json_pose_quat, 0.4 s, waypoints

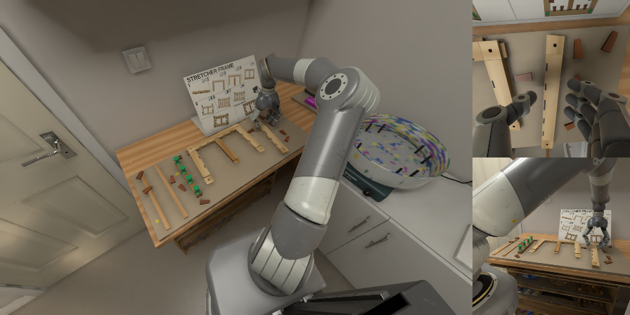R 646 -261 74, 0 -4 -100, 15 -99 4, 54, tips 0 -40 175, 30 38 178, 0 38 178, -30 38 178. Camera 11 130 691, 59 -22 -78, -35 -94 0
{"arm": {"position": [0.646, -0.261, 0.074], "rotation": [0.019, 0.997, 0.077, 0.000], "gripper": 0.054, "thumb": [0.000, -0.040, 0.175], "index": [0.030, 0.038, 0.178], "middle": [0.000, 0.038, 0.178], "ring": [-0.030, 0.038, 0.178]}}

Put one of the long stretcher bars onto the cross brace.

{"arm": {"position": [0.647, -0.262, 0.041], "rotation": [0.021, 0.998, 0.067, 0.003]}}
